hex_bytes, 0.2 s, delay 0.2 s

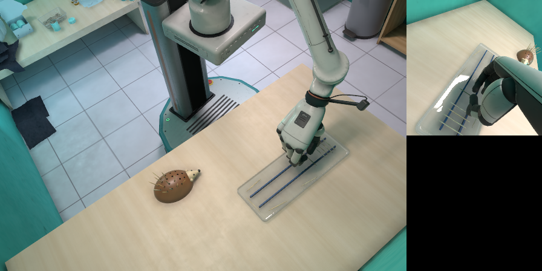R 218 935 514, 17 98 -2, -74 12 -66, 0, tips 24 52 155, 26 81 156, 9 61 105, -14 57 94, -30 55 84. Base. Camera 954, -9 83 55, 99 11 0

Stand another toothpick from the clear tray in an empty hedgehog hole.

7F9802821800800800FEE800800800800800800800800800800800800800800800800800800
